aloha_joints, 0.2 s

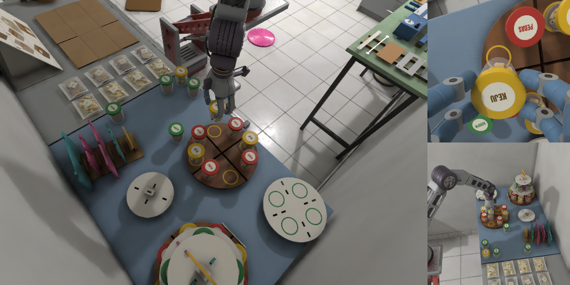R joints 55 41 94 -1 45 -40, 599 -494 958, 0 -1 -100, 97 -25 0, 41, tips 19 -29 146, 18 28 146, -18 28 146, -18 -29 146. Torso joints 471. Base. Camera 914 -846 1543, -33 37 -87, 67 74 7
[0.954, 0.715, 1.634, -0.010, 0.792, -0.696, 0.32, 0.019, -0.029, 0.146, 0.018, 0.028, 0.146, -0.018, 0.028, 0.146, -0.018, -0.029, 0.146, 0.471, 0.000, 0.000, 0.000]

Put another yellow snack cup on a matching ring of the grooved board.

[0.953, 0.762, 1.643, -0.010, 0.735, -0.694, 0.20, 0.018, -0.020, 0.144, 0.018, 0.014, 0.143, -0.018, 0.014, 0.143, -0.018, -0.014, 0.143, 0.471, 0.000, 0.000, 0.000]
